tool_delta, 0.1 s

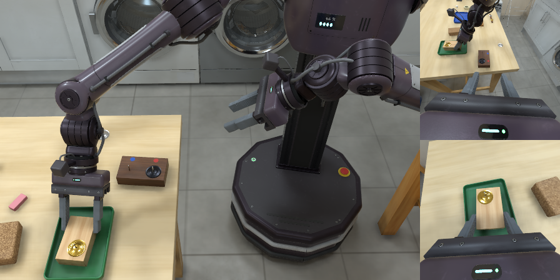R -286 780 454, -6 77 -64, -100 1 10, 59. L 42 602 605, -78 61 16, 19 -1 98, 50. Camera 812, -1 75 67, 100 1 0

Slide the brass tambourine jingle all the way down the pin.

R498500501500499500513 L500501500
